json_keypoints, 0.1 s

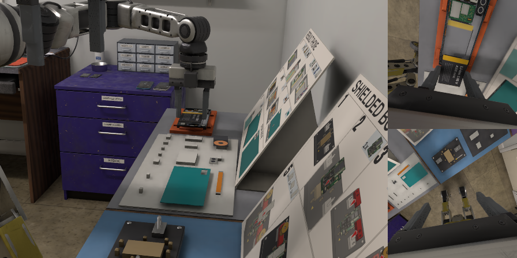R 384 -42 285, 0 0 -100, 0 -100 0, 110. L 320 464 48, 0 0 -100, 94 34 0, 55. Base. Camera 811 -517 394, -42 85 -33, 89 45 3
{"right": {"points": [383.9, -42.0, 405.2, 383.8, 23.1, 285.2, 383.8, -106.9, 285.1]}, "left": {"points": [319.6, 463.7, 168.4, 355.4, 476.5, 48.6, 285.0, 451.3, 48.2]}, "base": [0.0, 0.0, 0.000]}

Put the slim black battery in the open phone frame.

{"right": {"points": [383.7, -41.9, 405.2, 383.7, 23.1, 285.2, 383.7, -106.9, 285.2]}, "left": {"points": [302.5, 504.4, 164.4, 333.5, 515.7, 44.5, 272.6, 493.3, 44.2]}}
